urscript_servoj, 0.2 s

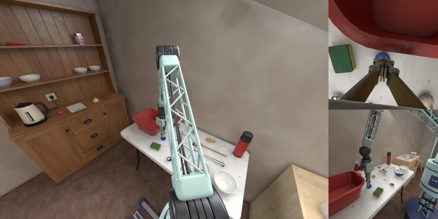R joints 44 54 107 0 20 -45, 563 -521 791, -1 1 -100, 0 -100 -1, 0. Torso joints 181. Base. Camera 35 139 1633, 52 -67 -53, -79 -61 0
servoj([0.7747, 0.9355, 1.8681, 0.0026, 0.3459, -0.7788])
rq_move(255)
set_torso([0.181])
set_base([0.000, 0.000, 0.0000])

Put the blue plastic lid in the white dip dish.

servoj([0.7747, 0.9400, 1.8746, 0.0038, 0.3257, -0.7800])
